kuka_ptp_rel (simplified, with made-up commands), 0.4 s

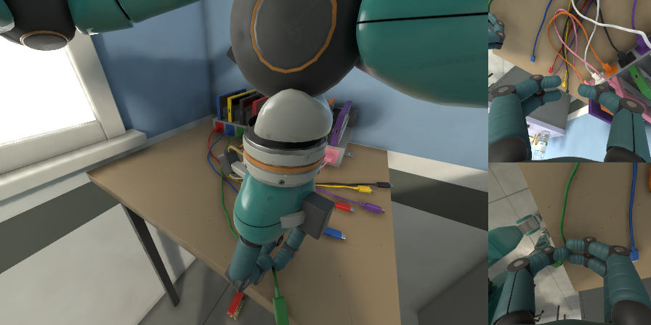R joints 81 17 -78 103 70 -89 119, 310 74 25, 1 -1 -100, 95 -31 1, 0, tips 0 -7 130, 12 4 131, -12 4 130. L joints 70 46 -41 87 85 -92 -104, 523 127 155, 0 -34 -94, 89 44 -15, 22, tips 0 20 129, 12 -19 130, -12 -19 130. Torso joints 477. Base. Head 29 32. Camera 187 42 251, 74 40 -53, 48 -88 0

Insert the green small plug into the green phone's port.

R: PTP_REL {A1 10.03, A2 -6.84, A3 -4.59, A4 -4.01, A5 -1.99, A6 -5.56, A7 -7.33}
L: PTP_REL {A1 -0.11, A2 -0.17, A3 -0.13, A4 -0.21, A5 -0.06, A6 0.07, A7 -0.09}
L: GRIP(22.2)
